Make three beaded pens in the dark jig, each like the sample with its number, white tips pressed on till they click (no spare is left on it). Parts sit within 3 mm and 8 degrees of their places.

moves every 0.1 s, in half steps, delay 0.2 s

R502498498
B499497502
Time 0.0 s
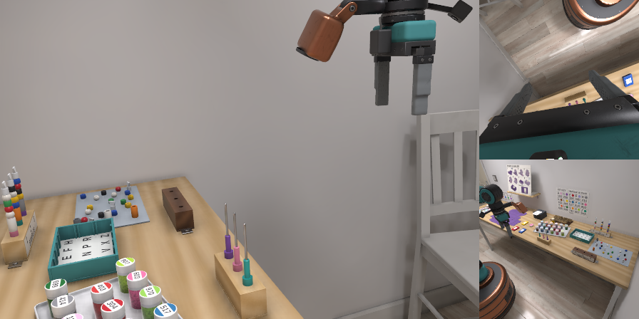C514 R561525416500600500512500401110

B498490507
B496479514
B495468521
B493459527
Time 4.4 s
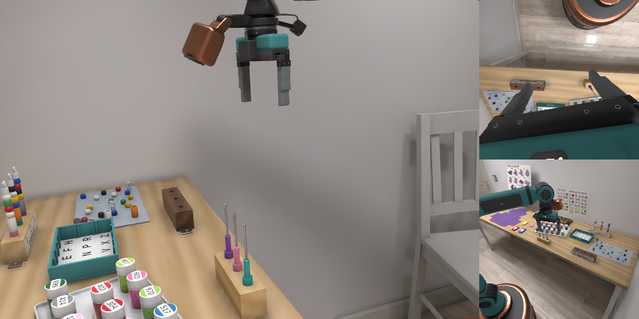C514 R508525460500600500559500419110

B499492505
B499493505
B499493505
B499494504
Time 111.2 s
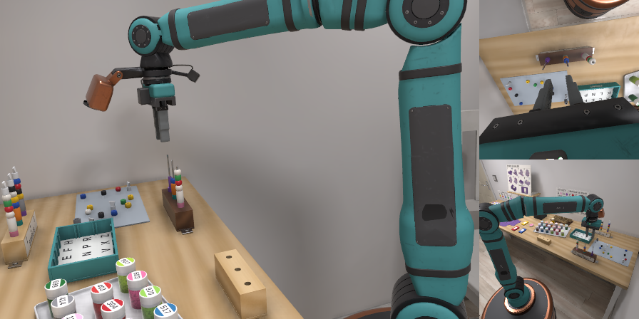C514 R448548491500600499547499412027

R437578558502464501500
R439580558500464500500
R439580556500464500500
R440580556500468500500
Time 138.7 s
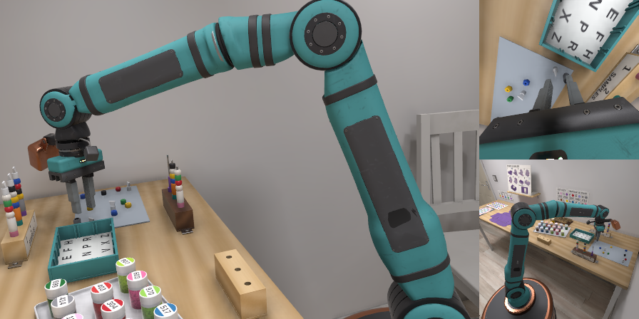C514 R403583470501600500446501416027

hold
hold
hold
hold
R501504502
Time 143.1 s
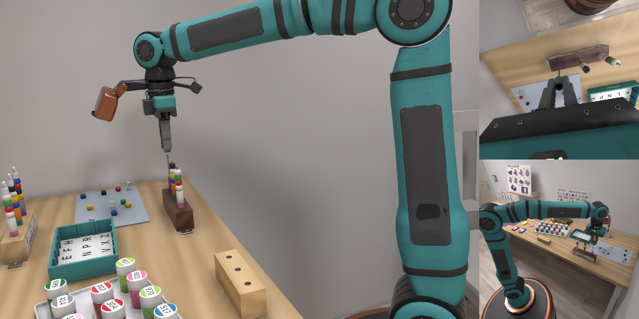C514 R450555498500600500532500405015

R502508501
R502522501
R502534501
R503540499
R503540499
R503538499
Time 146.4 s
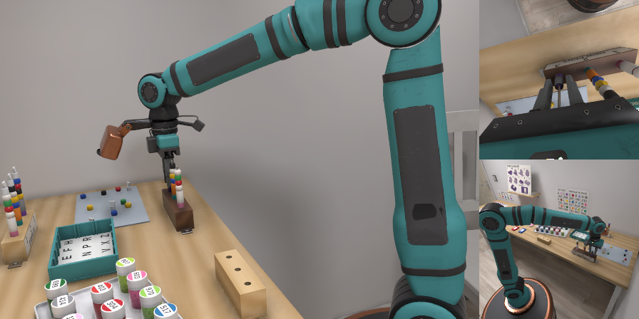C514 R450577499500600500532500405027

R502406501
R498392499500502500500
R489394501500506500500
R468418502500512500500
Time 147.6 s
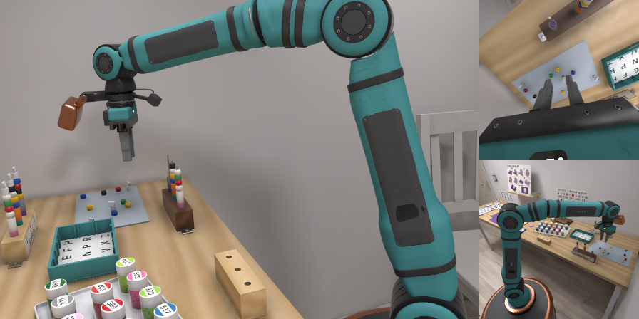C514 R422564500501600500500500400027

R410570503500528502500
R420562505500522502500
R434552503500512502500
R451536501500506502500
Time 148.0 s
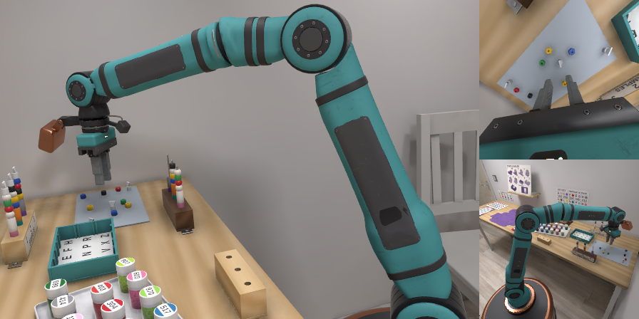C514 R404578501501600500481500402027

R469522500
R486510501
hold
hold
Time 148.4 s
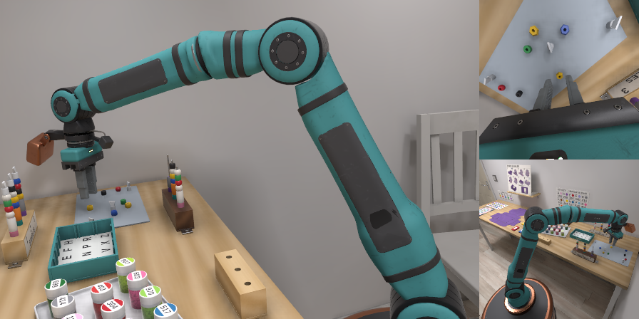C514 R396584501500600500478500402027

hold
R502506500
R502518500
R502530500
R502534500
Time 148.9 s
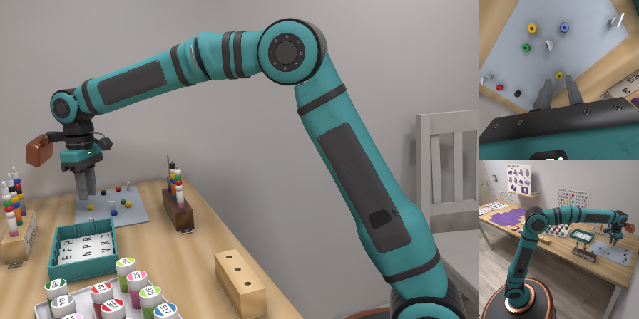C514 R396586501500600500478500402027

R502528500
R502520500
hold
R504502501
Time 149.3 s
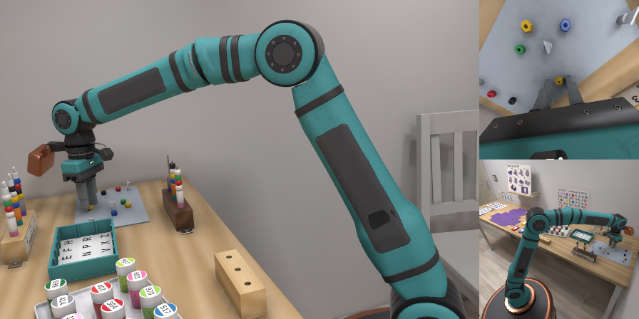C514 R396592501500600500478500402027

hold
R502496500500500500473
R502496500
hold
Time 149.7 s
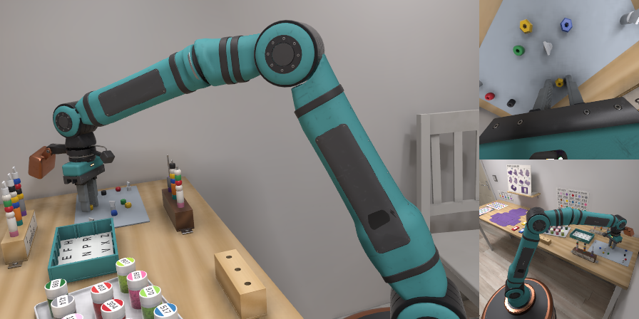C514 R396592501500600500478500402024

hold
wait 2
R504482499
R508462498500498500500
R524436499500492500500
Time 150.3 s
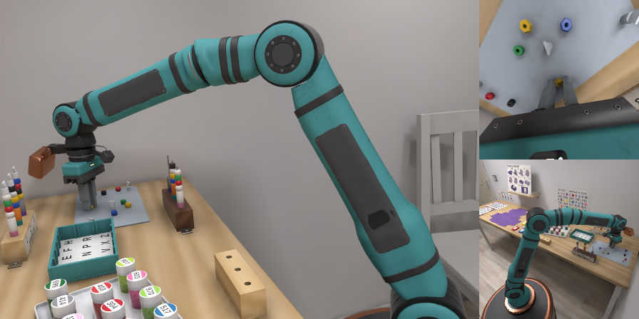C514 R396592501500600500478500402016

R545420498500484500500
R571412496500476500500
R588416495500470500500
R602426495500466500500
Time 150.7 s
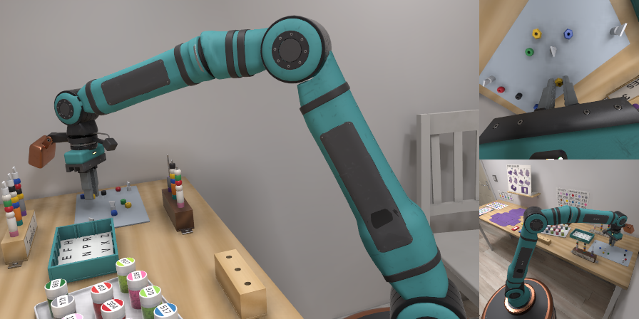C514 R402580501500600500485500401016

R608432496500464500500
R610438494500462500500
R610438495500462500500
R609440494500466500500
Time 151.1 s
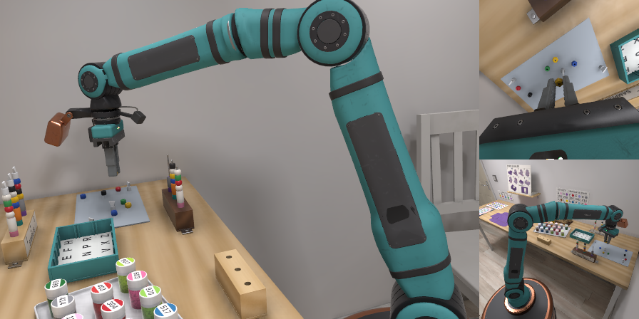C514 R421567500500600500508500400016

R607442494500470498500
R596454496500480498500
R580470496501488498500
R556492497
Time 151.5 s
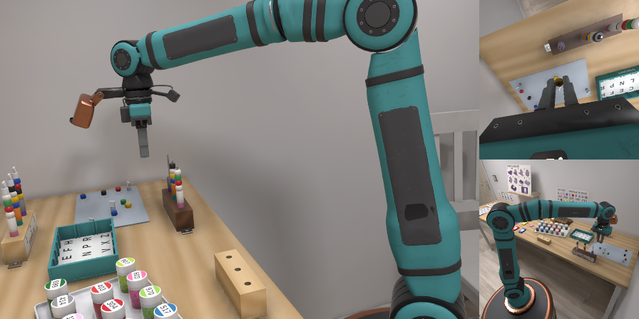C514 R441556499499600500530500404016

R534508499
R515512499
hold
hold
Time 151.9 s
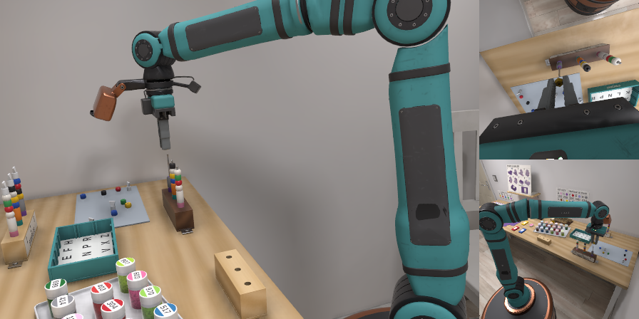C514 R450555499500600500533500406016

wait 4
R502498501
R500502500
R500506500
R501508498
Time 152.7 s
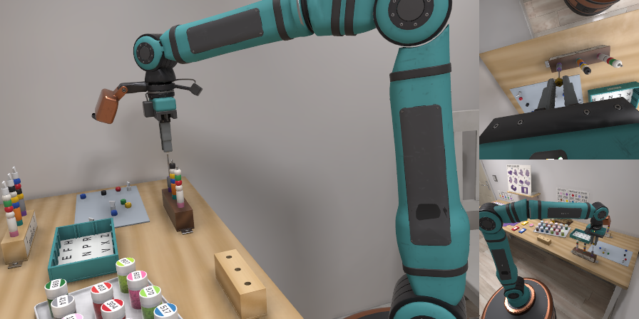C514 R450556499500600500533500405016

R503508499
R502508501
R504510501
R502510501
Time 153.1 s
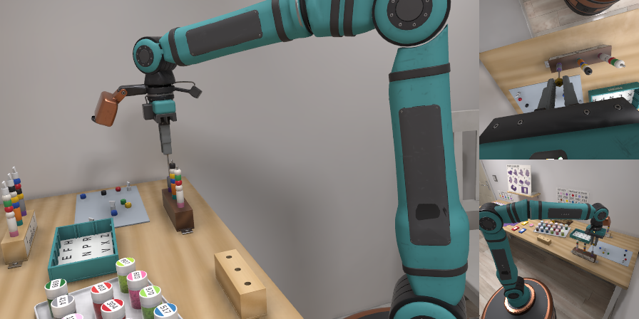C514 R450558498500600500533500405016

R503510499
R503510499
R504510499
R503508499
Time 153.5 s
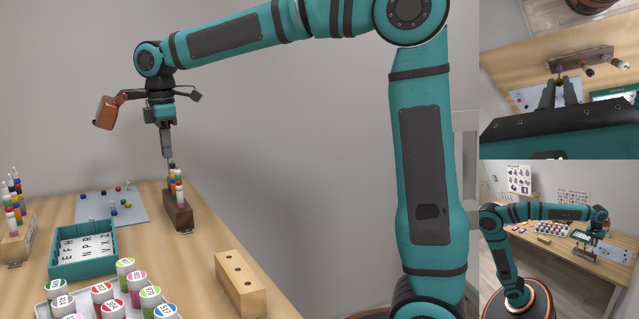C514 R450560499500600500533500405016

R502508501
R502510501
R502510501
R503510499
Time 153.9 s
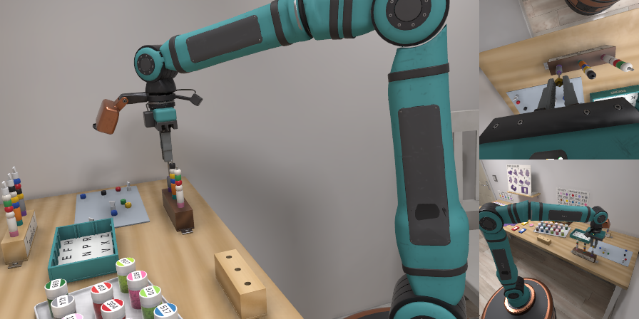C514 R450563499500600500533500405016

R503510499
R504510499
R503508499
R503508499
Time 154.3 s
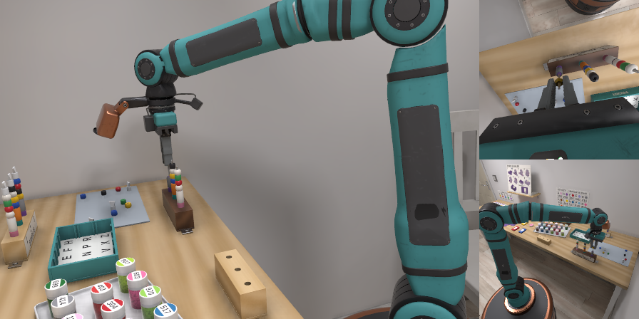C514 R450565499500600500533500405016

R502510501
R502510501
R502510501
R503508499
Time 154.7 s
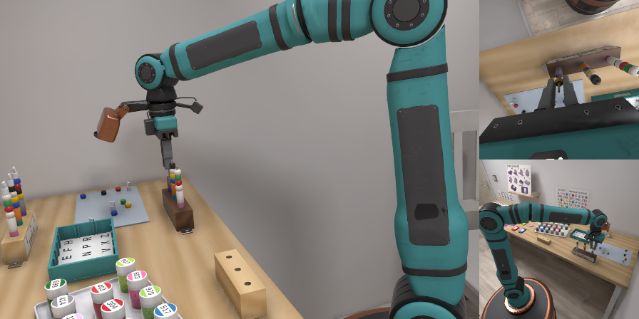C514 R450567499500600500533500405016

R504510499
R504510499
R503510499
R502508501
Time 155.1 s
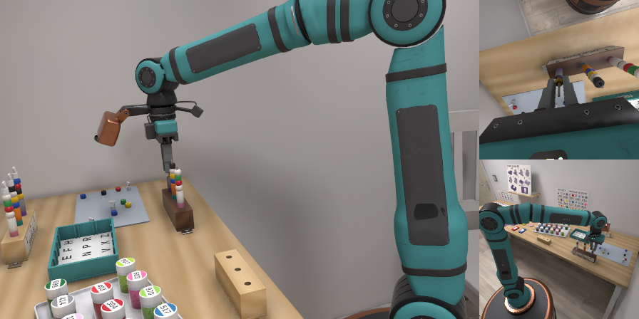C514 R450570499500600500533500405016

R502506501
hold
R503498499499500502511
hold
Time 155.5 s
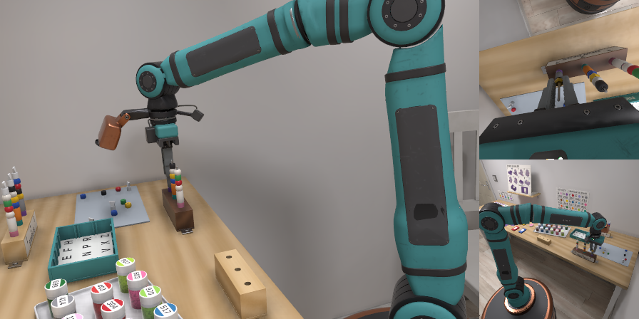C514 R450572499500600500533500405016

hold
hold
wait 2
R503484499
R503466499
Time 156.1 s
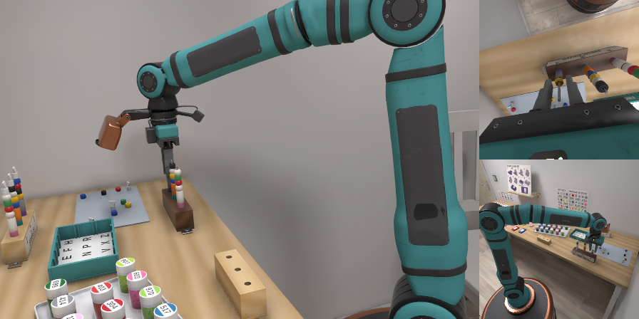C514 R450572499500600500533500405027

R502436501500498500500
R501414503
R494398504
R484398509
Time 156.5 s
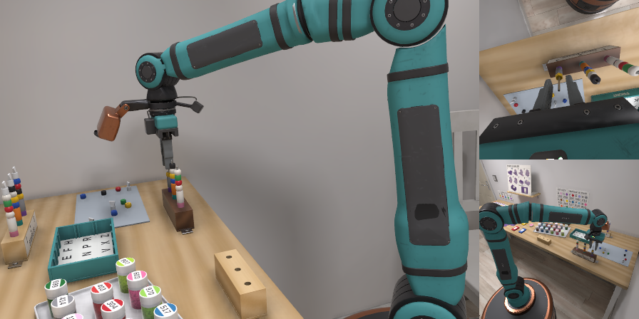C514 R450562499500600500533500406027

R465420520
R449452531
R432496542
R422532547
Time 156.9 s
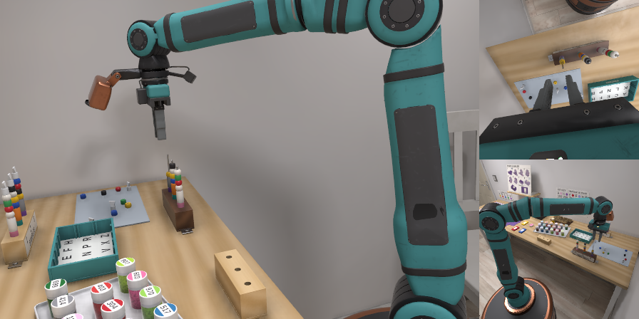C514 R444546502500600500533500406027

R419558550
R419566548
R421568548
R421568548
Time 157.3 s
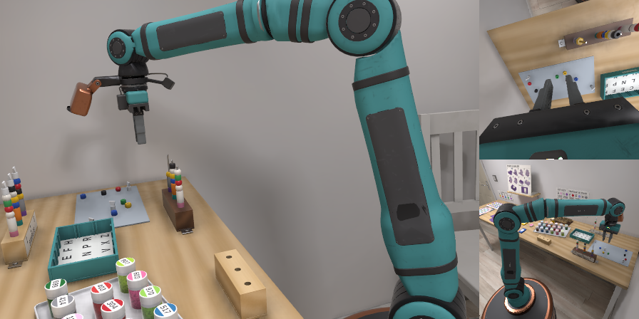C514 R428555511500600500533500406027

R421570548
R422570547
R422568547
R425564545
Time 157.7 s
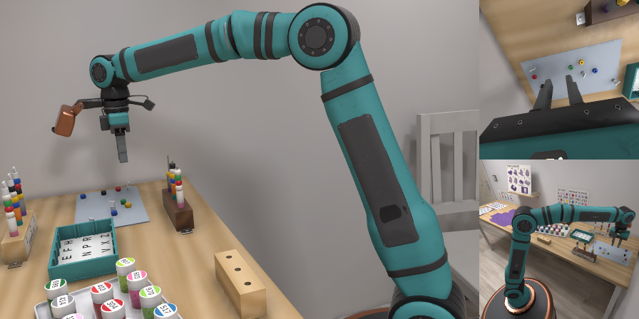C514 R413569520500600500533500406027

R435558539
R446546532
R462532523
R475520517
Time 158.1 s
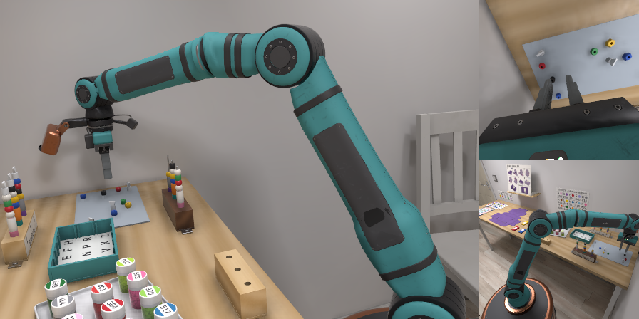C514 R400581528500600500533500406027

R488508509
hold
hold
hold
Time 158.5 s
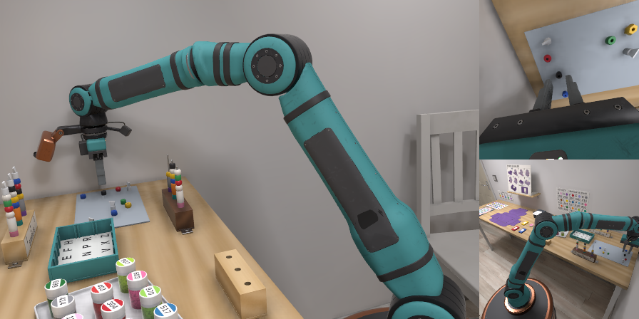C514 R396584530500600500533500406027

R503508499
R503518499
R503530499
R502532501500502500500
R502528501
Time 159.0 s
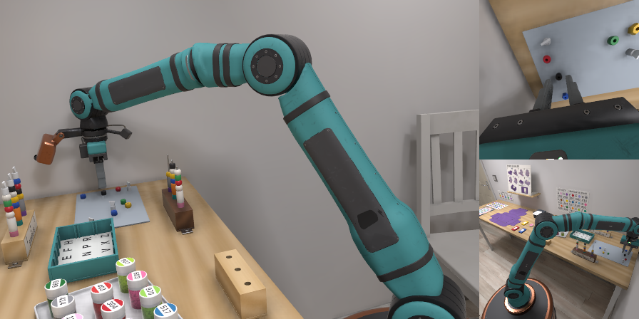C514 R396588530500600500533500406027

R503520499
hold
R503500499
hold
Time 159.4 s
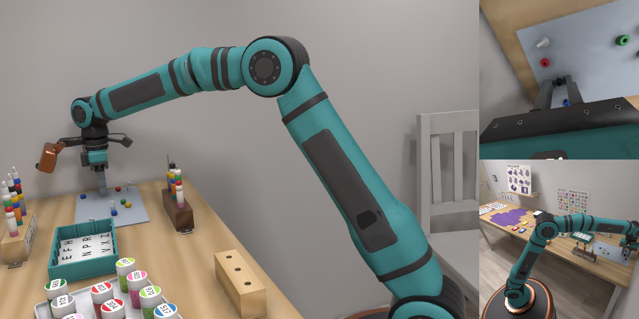C514 R396592530500600500533500405027

R502496501500500500473
hold
hold
hold
hold
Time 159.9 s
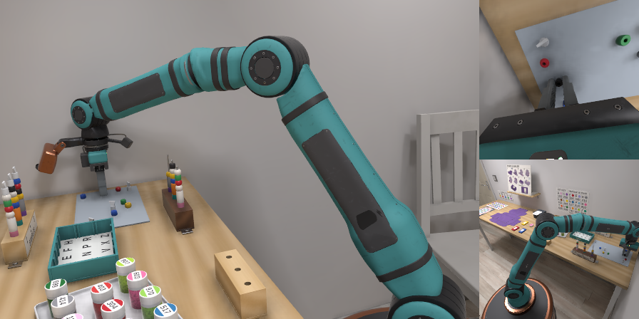C514 R396592530500600500533500405013

hold
R504482499
R507464498
R518438491
R531420483
R550412471
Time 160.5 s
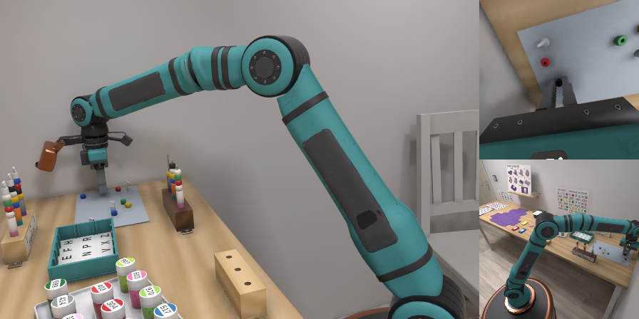C514 R396588530500600500533500405013

R569414460
R584426453
R592438449
R597448447
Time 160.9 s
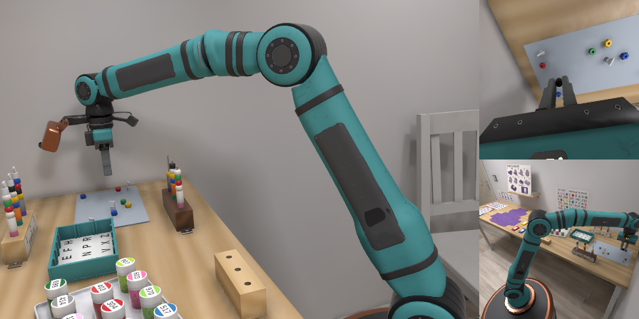C514 R406573524500600500533500405013

R597452445
R598452443
R598452443
R597452445
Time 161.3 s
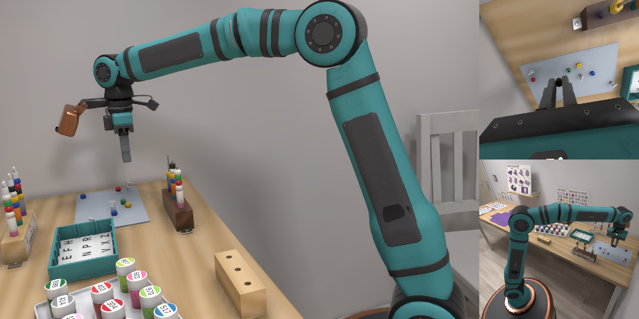C514 R424563514500600500533500405013

R595454446
R585466451
R571482459
R547500474
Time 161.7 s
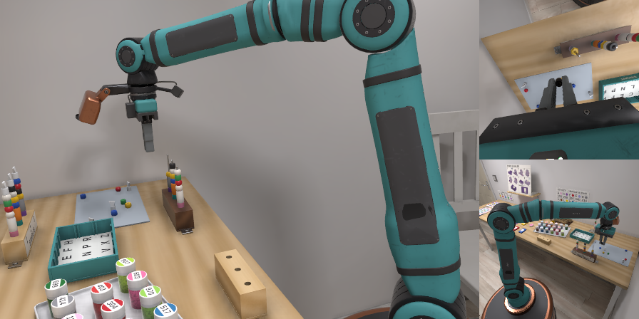C514 R442555503500600500533500405013

R526512486
R511512493
R505506498
hold
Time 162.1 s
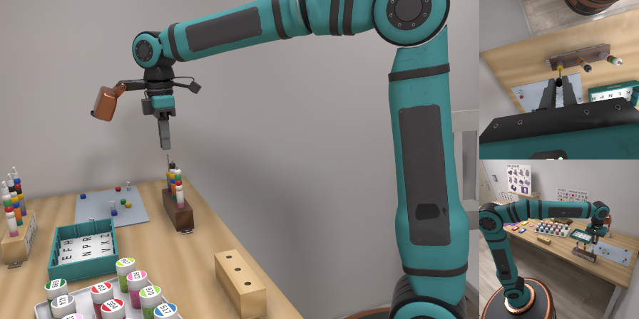C514 R450556499500600500533500405013

hold
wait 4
R502502501
R502504501
R503508499
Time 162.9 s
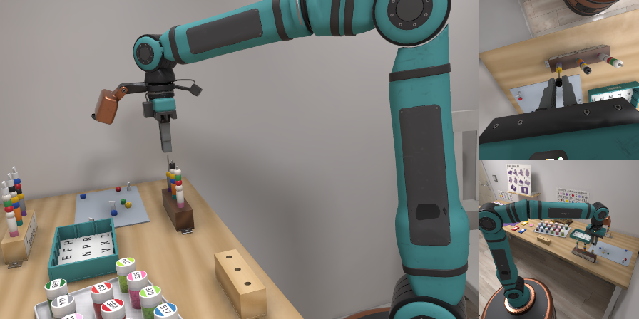C514 R450556499500600500533500405013

R503510499
R503510499
R502510501
R502510501
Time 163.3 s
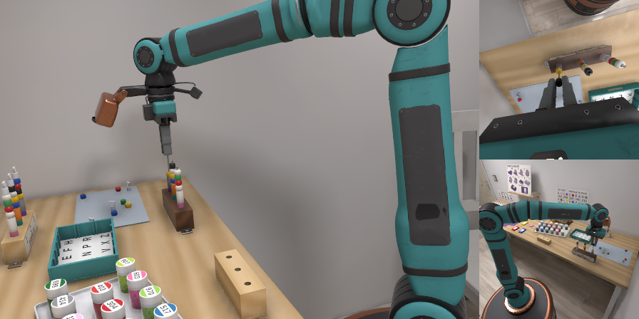C514 R450559498500600500533500405013

R503510499
R503510499
R503508499
R502510501
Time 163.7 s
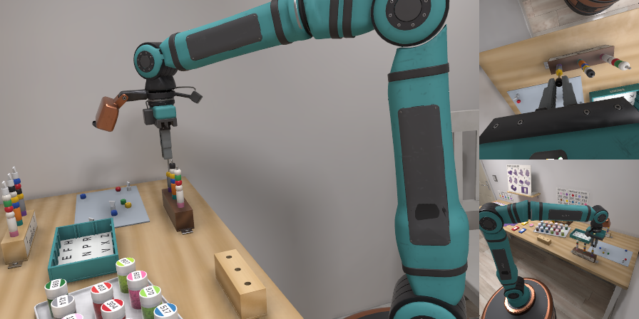C514 R450561498500600500533500405013

R502510501
R503510499
R504510499
R504510499
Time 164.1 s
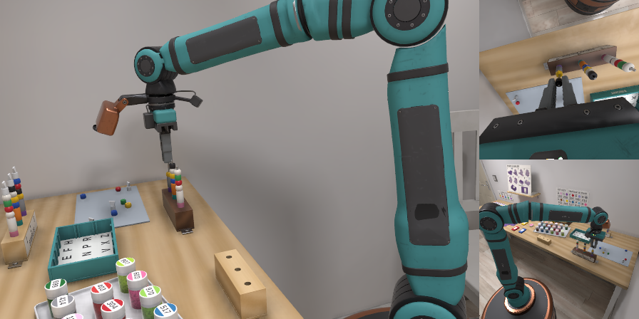C514 R450563499500600500533500405013

R502510501
R502508501
R503508499
R503508499
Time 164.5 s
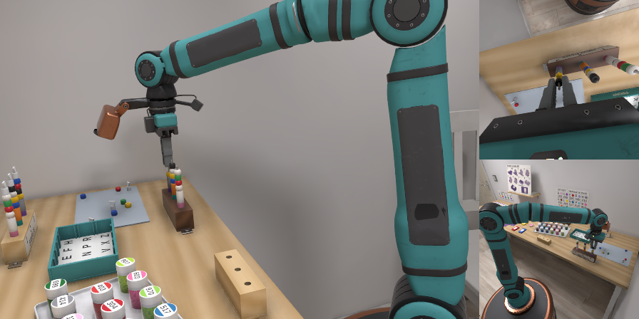C514 R450566499500600500533500405013

R503510499
R502510501
R502508501
hold
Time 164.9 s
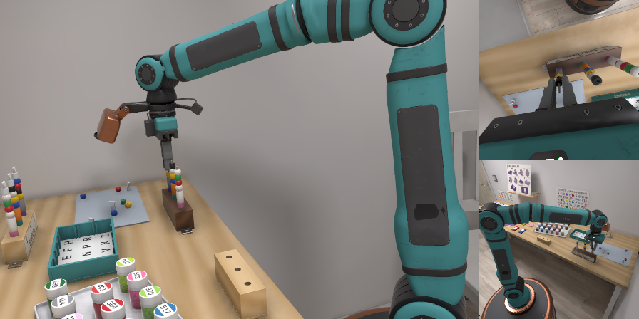C514 R450568499500600500533500405013

R503500499500498500514
hold
hold
hold
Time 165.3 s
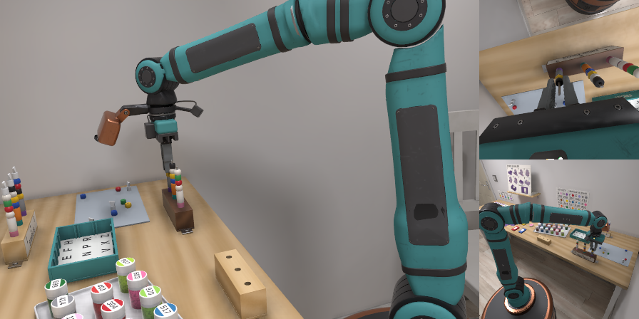C514 R450569499500600500533500406027

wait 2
R504480499
R504462499499502502500
R502430501
R497408503
R487400513
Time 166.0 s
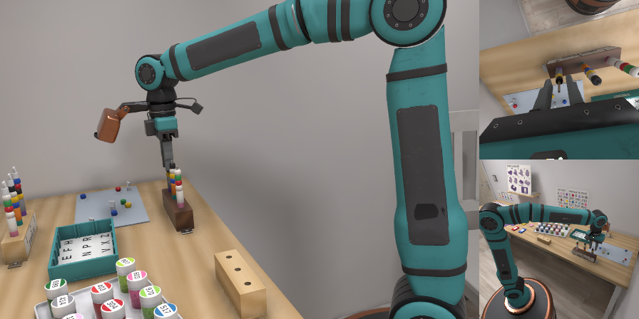C514 R450565498500600500533500406027

R475410523
R457448540
R439488553
R430532563
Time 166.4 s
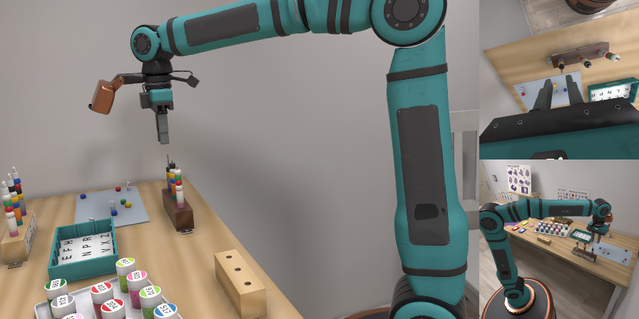C514 R447547501499600500533500405027

R427558564
R427572564
R428576562
R427576564
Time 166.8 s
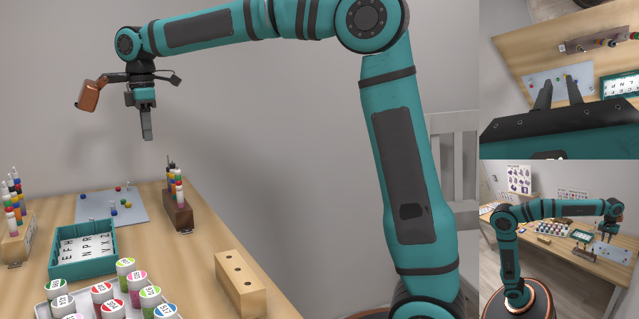C514 R433554513500600499533499405027

R428576562
R430574563
R430572561
R439564555
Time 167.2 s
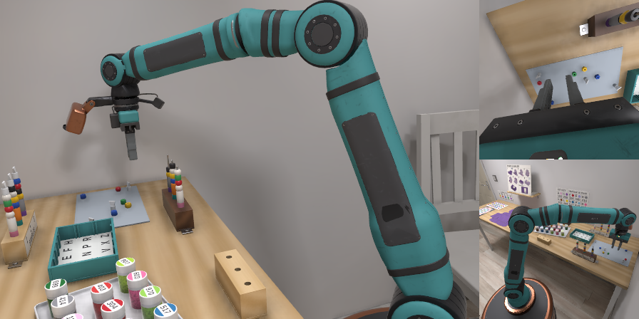C514 R419569525500600499533499405027

R448554546
R464538532
R476522521
R490510511
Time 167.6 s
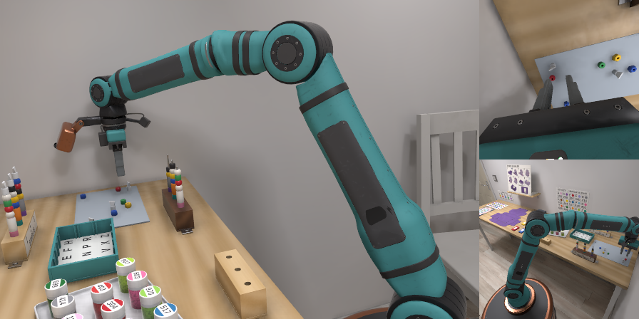C514 R407581535500600499533499405027

hold
hold
R503496499
hold
